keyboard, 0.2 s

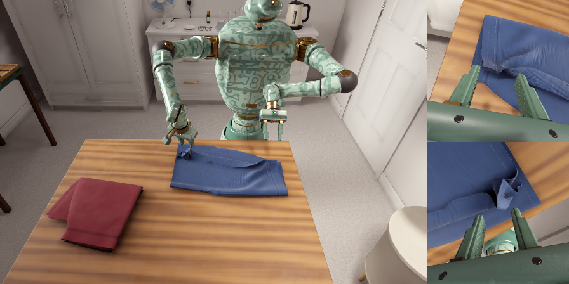R -113 766 903, 9 95 31, -91 -5 42, 37. L 256 743 916, -5 65 -76, -100 -3 5, 50. Base. Camera 866, 0 64 77, 100 0 0

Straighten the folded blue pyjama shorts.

R> a4 f1 s4 e6 j3
